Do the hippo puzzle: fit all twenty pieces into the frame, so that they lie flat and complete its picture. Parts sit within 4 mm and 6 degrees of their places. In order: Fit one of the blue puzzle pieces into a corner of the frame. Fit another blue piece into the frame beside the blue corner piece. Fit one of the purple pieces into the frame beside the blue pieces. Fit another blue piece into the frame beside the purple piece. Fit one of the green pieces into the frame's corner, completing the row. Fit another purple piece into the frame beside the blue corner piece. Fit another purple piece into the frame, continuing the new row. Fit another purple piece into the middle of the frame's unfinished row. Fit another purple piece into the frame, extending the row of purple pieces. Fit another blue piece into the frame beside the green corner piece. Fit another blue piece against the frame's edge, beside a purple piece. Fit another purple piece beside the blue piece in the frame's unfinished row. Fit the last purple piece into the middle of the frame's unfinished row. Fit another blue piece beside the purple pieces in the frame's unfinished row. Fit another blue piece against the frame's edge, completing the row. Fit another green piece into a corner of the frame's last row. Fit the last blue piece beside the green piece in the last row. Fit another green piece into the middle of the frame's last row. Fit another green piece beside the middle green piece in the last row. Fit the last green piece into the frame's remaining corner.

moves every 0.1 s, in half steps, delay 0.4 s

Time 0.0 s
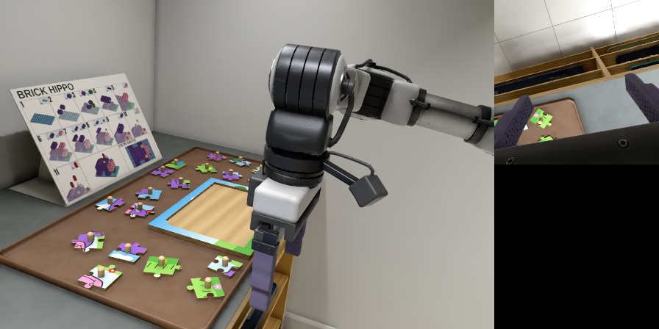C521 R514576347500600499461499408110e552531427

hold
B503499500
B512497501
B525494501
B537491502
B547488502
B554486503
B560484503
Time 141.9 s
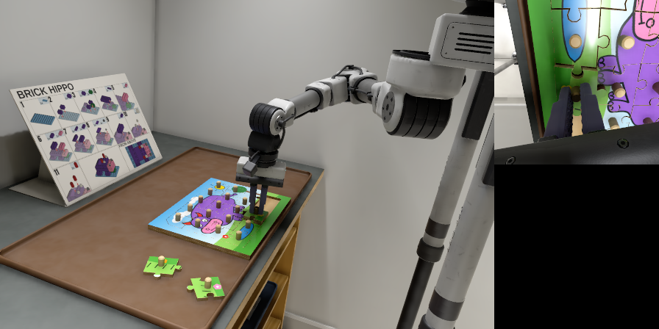C521 R514615464500600500401500513011e574542528

R500506500
hold
hold
hold
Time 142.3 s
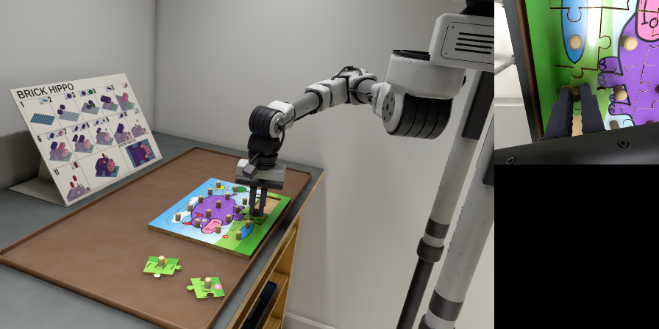C521 R514617464500600500401500513011e574543528

R500500500500500500516
hold
hold
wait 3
R500486500
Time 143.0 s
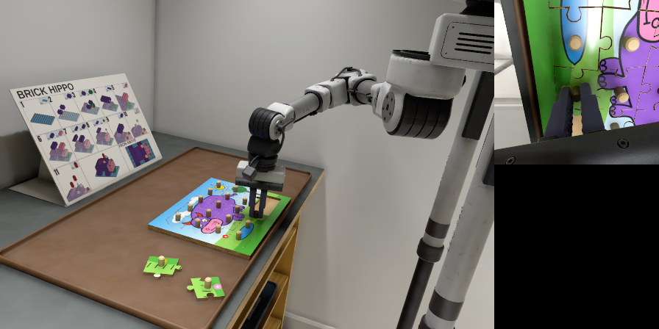C521 R514618464500600500401500513011e574543528

R500462500
R497456488
R491472468
R480488442
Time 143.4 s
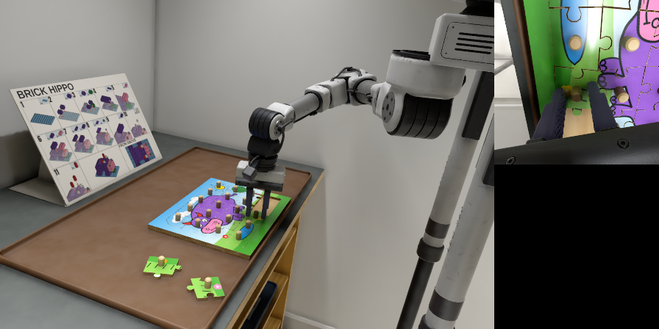C521 R514618464500600500401500513027e574543528

R472496417e396516478
R466500399e373522462
R462500390501498502500e365522450
R463500387e370522438
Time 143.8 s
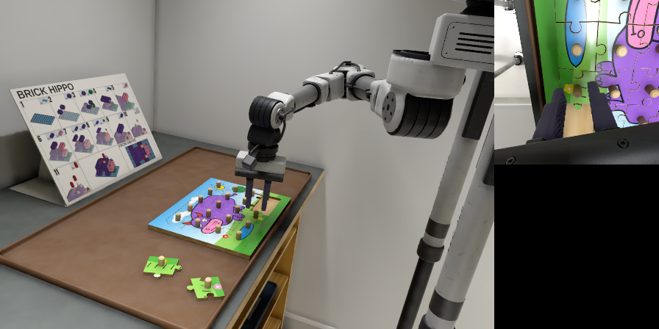C521 R512611459500600500401500513027e571540528

R462500385
R462500385
R463500387498498501500
R463500391
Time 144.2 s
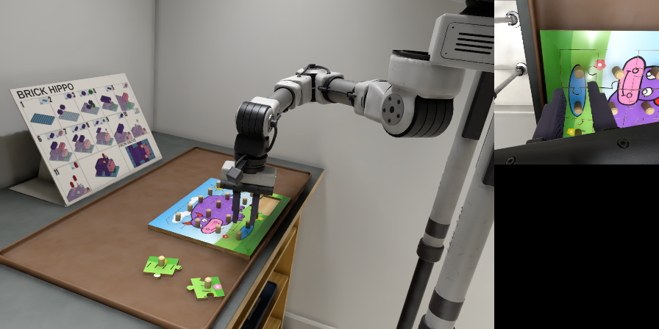C521 R506610441500600501401500513027e545543521

R465500398
R472500414
R479498438
R487498463
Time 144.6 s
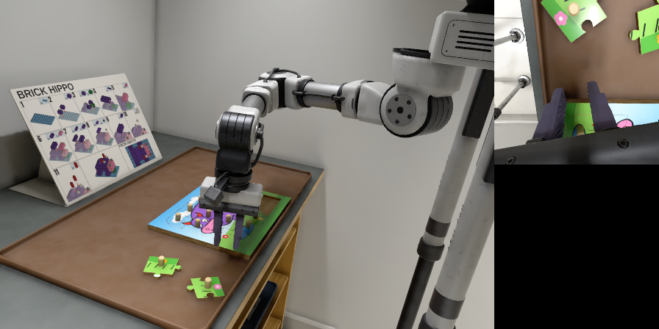C521 R498610416500600501401500512027e520546503

hold
hold
hold
hold
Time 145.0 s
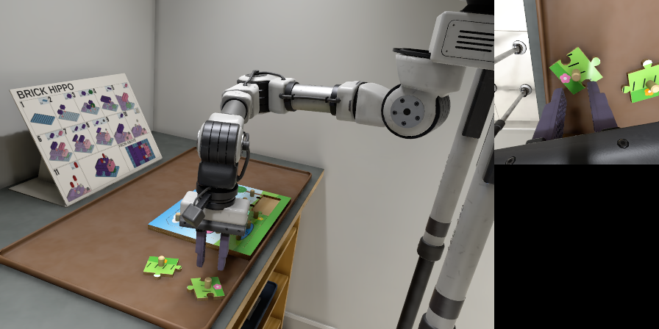C521 R491610397500600500401500512027e507547486

R500522500
R500542500
R500544500500498500500e503528501
R500534500
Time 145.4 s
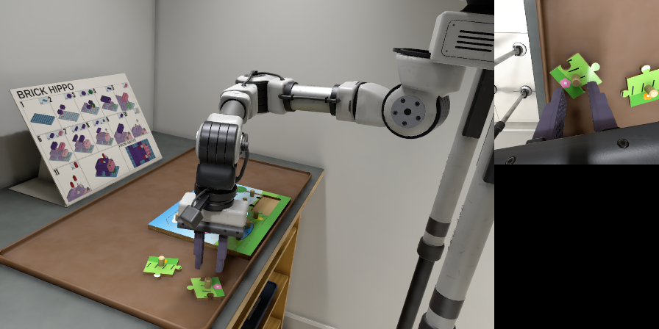C521 R491610396500600500401500512027e506547484

R500520500
hold
hold
R500500500500500500473
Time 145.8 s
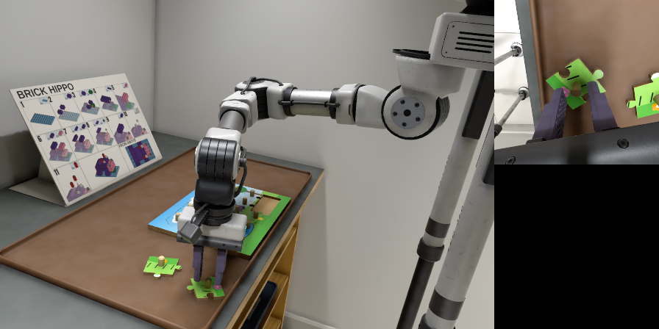C521 R491618396500600500401500511027e506551484

hold
hold
hold
hold
hold
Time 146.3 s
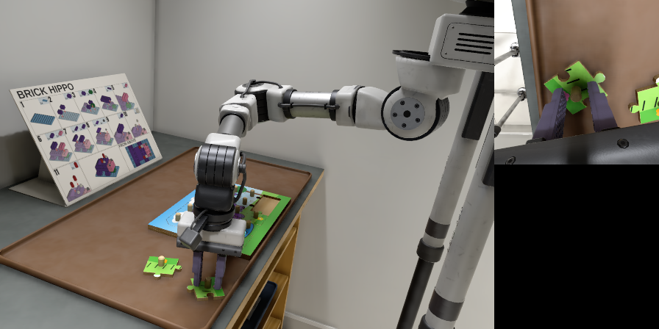C521 R491619396500600500401500511027e506552484

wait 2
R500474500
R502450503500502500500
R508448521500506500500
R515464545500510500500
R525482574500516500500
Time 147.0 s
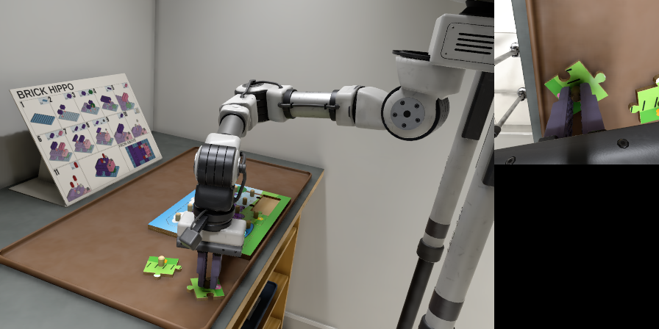C521 R491619396500600500401500511011e506552484

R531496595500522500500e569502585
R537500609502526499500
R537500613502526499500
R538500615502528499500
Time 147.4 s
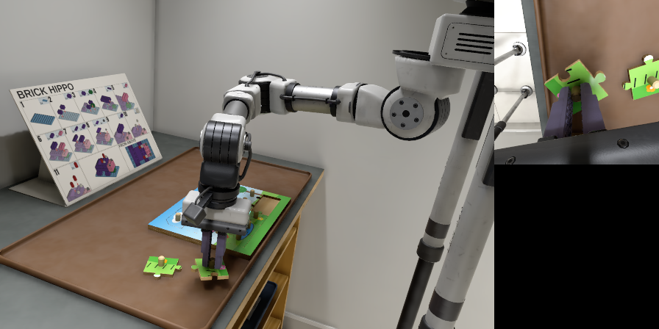C521 R492611399500600500401500514011e509547489

R538500615500528500500
R540500614499526498500e632492570
R540500614501526497500e638492560
R538500615502528499500e641488546
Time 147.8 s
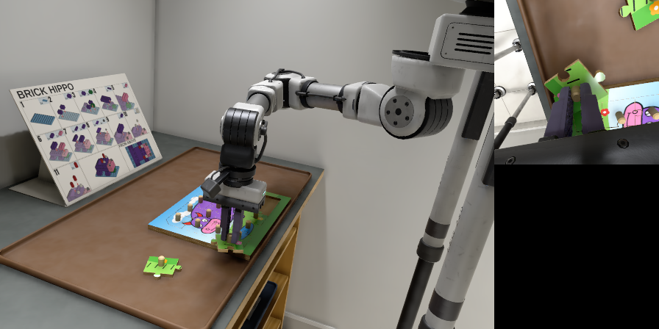C521 R499609420499600500405499530011e526546508

R538500615502528499500e643486534
R537500609500526500500e637486519
R534502596500522500500e618486507
R525504574502516499500e584492501
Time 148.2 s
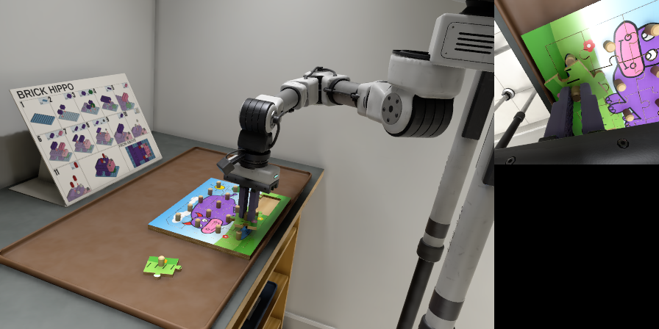C521 R508609447500600500414500550011e555545524

R515508549502512499500
R507524524
R502534508
R500526500
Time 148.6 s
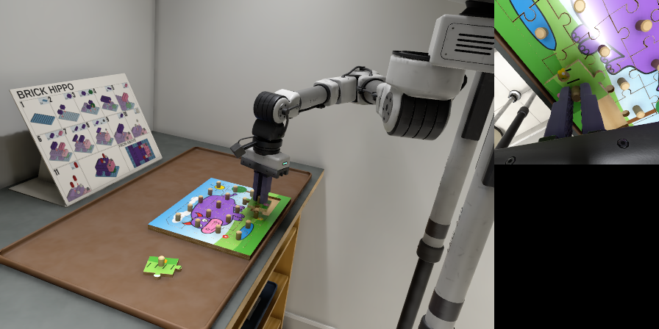C521 R516609470500600500425500566011e584542529

hold
hold
R500500500
R500500500500502500500
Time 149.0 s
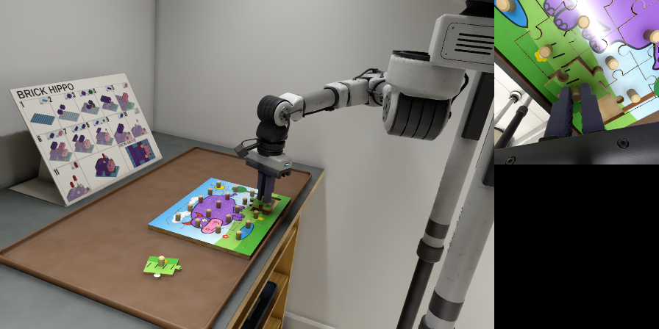C521 R518614477500600500428500570011e591543528

R500500500500508500500
R500502500500512500500
R500506500500510500500
R500510500
R500512500
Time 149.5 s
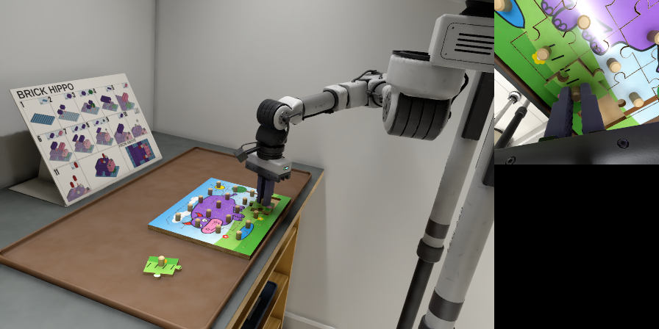C521 R518615477500600500429500570011e590544528

R500510500
R500506500
hold
hold
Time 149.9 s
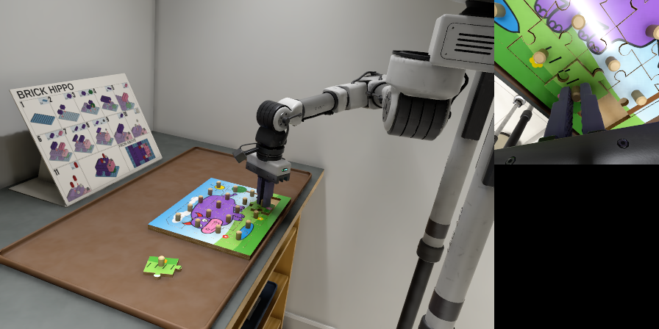C521 R518616477500600500433500575011e590545528

R500500500500500500516
hold
hold
hold
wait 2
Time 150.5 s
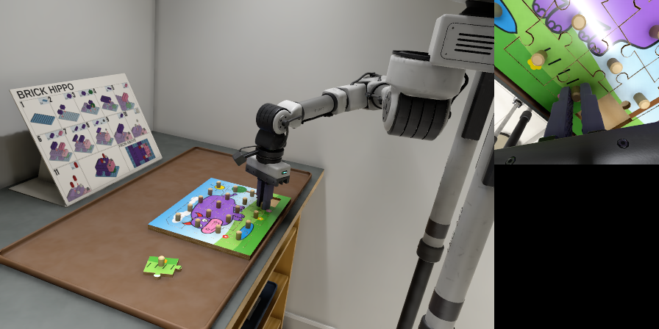C521 R518618477500600500433500575011e590545528

R500488500
R500464500
R492456491
R479470473
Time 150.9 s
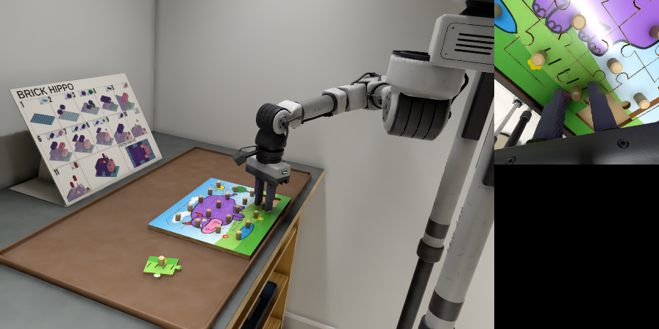C521 R518618477500600500433500575027e590545528

R461488451e424510501
R446498429500498500500e393518496
R436500415e371518486
R430500406e362514475
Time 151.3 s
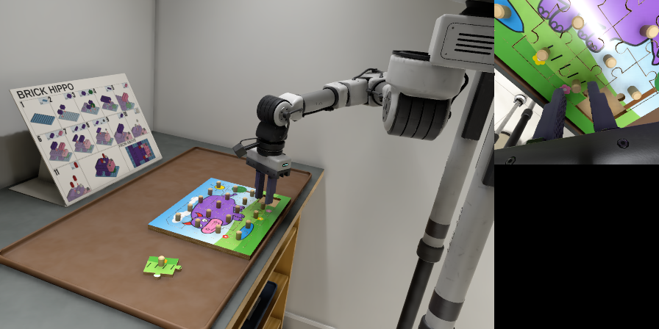C521 R518612476500600500433500575027e590542529

R429500405e364514462
R427500404499498503500e371516451
R427500404e380512443
R428500403e383506432
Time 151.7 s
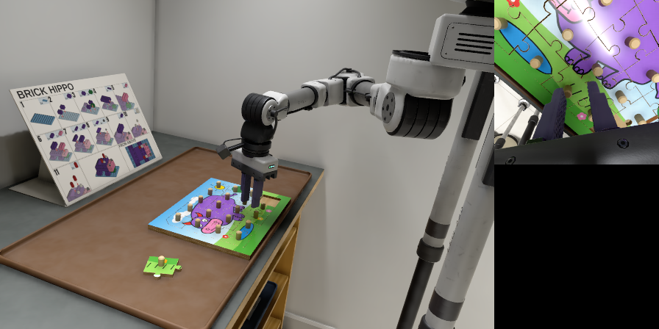C521 R507610462500600500433500574027e568545527

R427500404500498500500e392504427
R428498406e402508421
R431498408
R436500412499498503500
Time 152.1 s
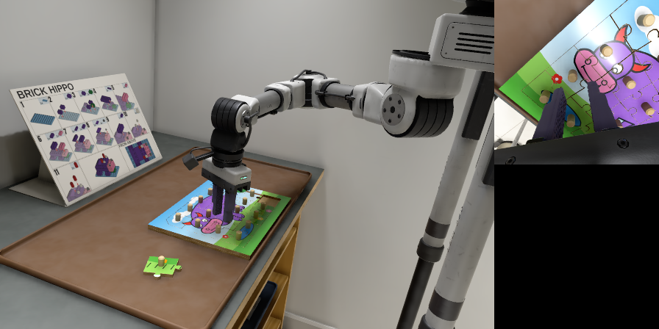C521 R494610445500600500432500573027e540548517

R445500428
R461500451
R476498472
hold
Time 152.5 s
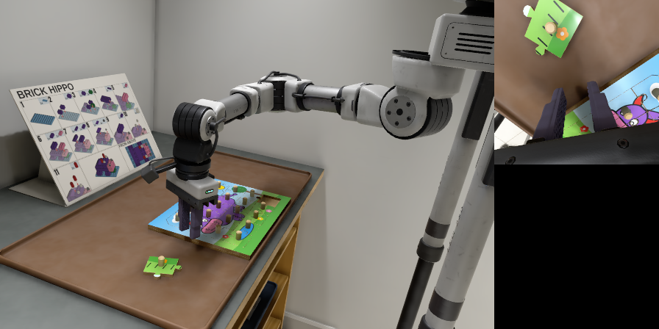C521 R478610424501600501432500573027e518549500

hold
hold
R500500500
R500504500
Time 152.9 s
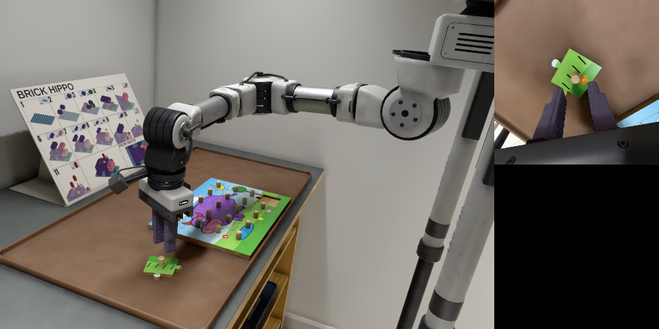C521 R468610410500600501431500572027e509548489

R500522500
R500540500
R500544500
R498536501
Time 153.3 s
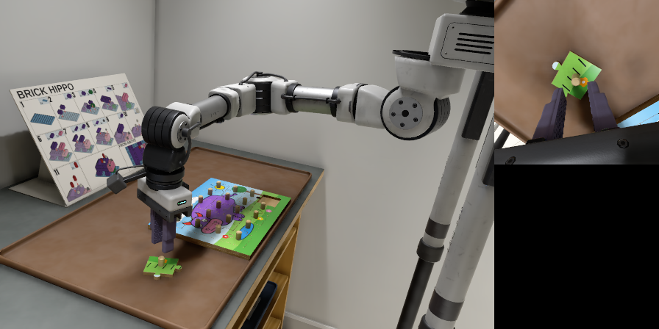C521 R467610410500600500431500572027e509548489

R500522500
hold
R500500500
R500500500500500500473
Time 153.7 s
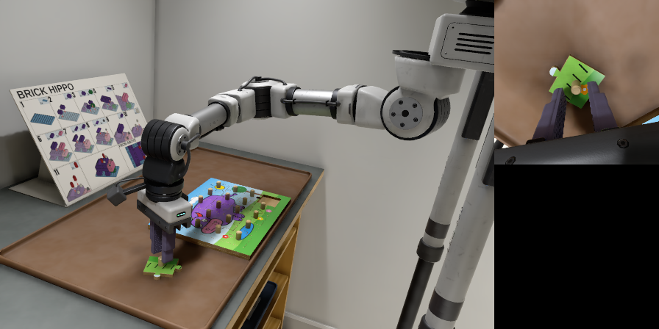C521 R467617410500600500431500572027e509551489

hold
R500500500
hold
hold
hold
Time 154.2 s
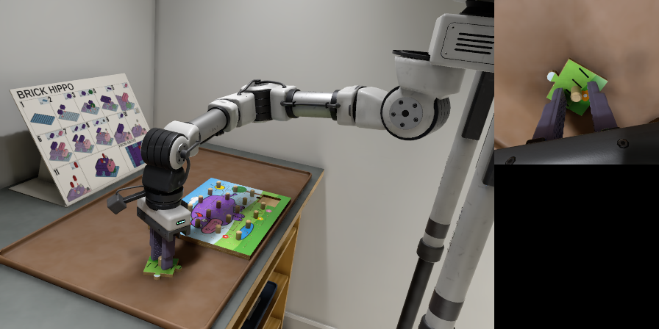C521 R467620410500600500431500572027e509553488

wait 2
R500474500
R502450503500502500500
R513448518500512500500
R528464539500526500500e528494539
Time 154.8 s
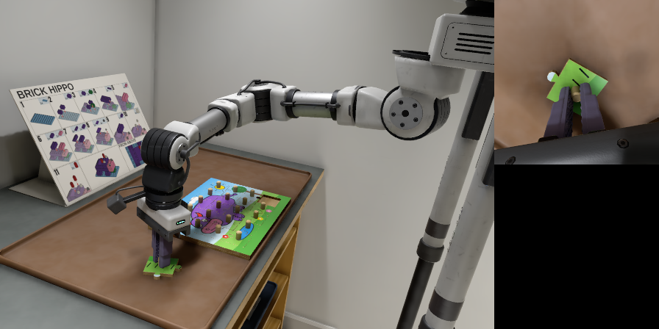C521 R467620410500600500431500572011e509553488

R542480563500544500500
R556494583500556500500
R565500594500564500500
R567502597500568500500
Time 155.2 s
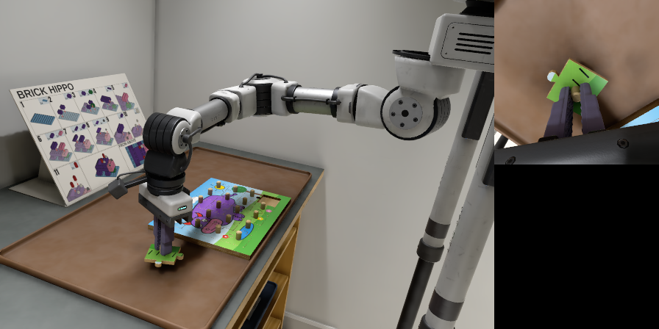C521 R468612411500600500434500575011e510549490

R568502599501568497500
R569502601501568497500e613512568
R569500601502568499500e619512559
R570500598500568500500
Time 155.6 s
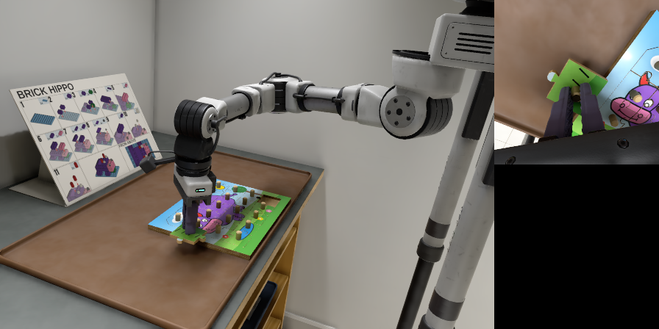C521 R480609428499600500467500594011e524550506

R568500599500568500500
R569500601502568499500
R569500601501568497500
R567500597500568500500e640504505
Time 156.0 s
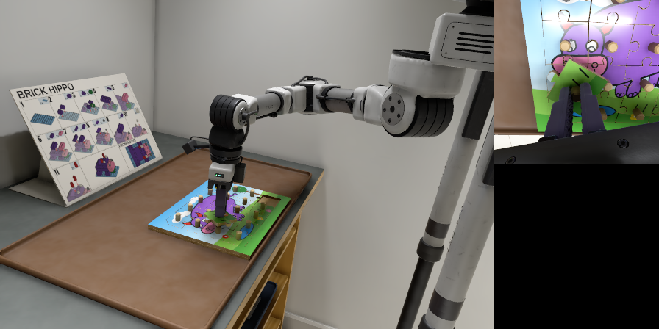C521 R494609449500600500517500599011e548552521

R564500592500564500500e631504494
R559502584502558499500e613502486
R545504564502544499500
R527508542502530499500
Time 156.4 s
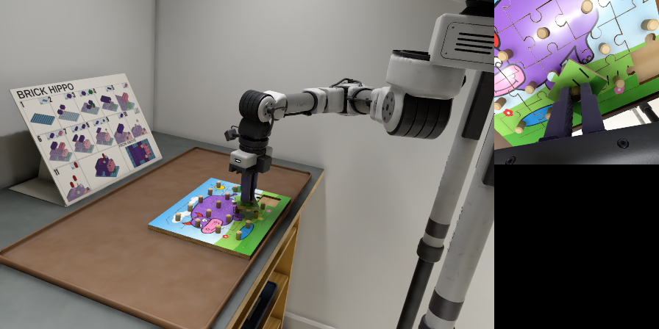C521 R507609467500600500558500581011e578552528

R512524521
R504536507500504500500
R501526502
hold
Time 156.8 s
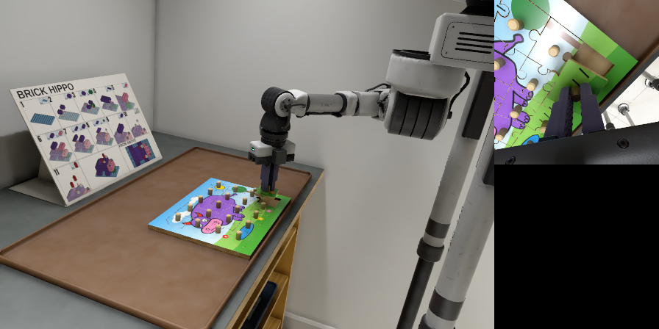C521 R522610487500600500590500545011e603552526

R500500500
hold
hold
hold
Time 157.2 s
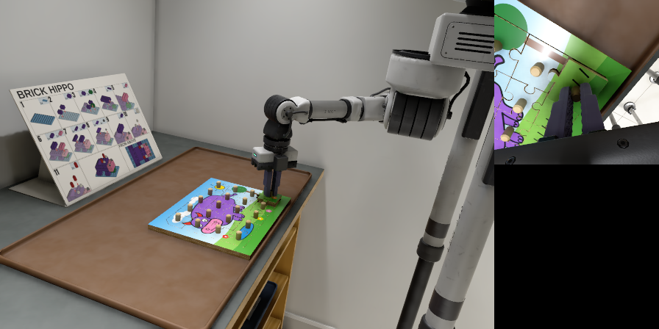C521 R523615490500600500592500539011e606555524

R500502500
R500508500
R500512500
R500512500
R500510500
hold
R500502500
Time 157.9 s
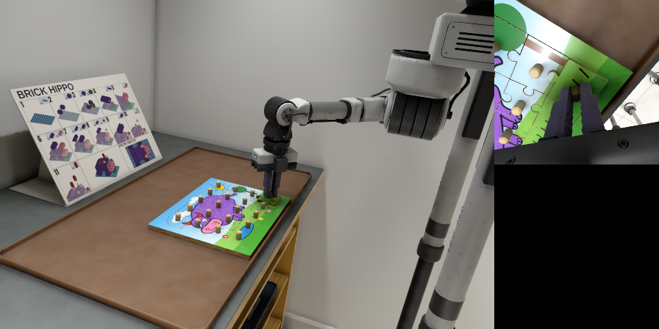C521 R523616490500600500592500539011e606555524

hold
hold
R500500500500500500516
hold
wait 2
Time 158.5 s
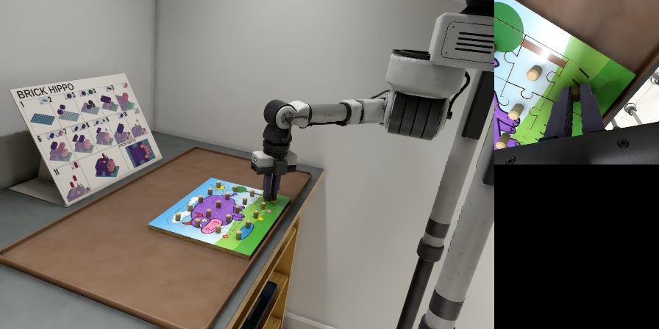C521 R523618490500600500592500539011e606556524

hold
hold
R500486500
R500460500
